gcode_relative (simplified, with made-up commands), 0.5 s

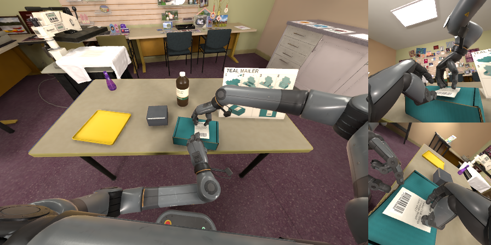R 573 -41 806, -3 1 -100, 13 99 1, 30, tips 18 23 124, 26 70 125, 6 69 124, -15 71 121. L 459 -31 821, 88 -4 -47, -41 -55 -73, 9, tips 17 -29 123, 25 -64 125, 6 -44 74, -13 -40 66. Base. Head 6 49. Camera 124 8 1310, 66 6 -75, 10 -100 0

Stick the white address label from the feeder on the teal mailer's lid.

T1 G91 G1 X0.0 Y0.0 Z0.0 A0.0 B0.0 C0.0 S35.8
T1 M100 (index) 0.0 -0.1 1.0
T1 M100 (middle) 0.0 3.3 0.9
T2 G91 G1 X2.7 Y-0.4 Z-1.7 A0.0 B0.0 C0.0 S8.9
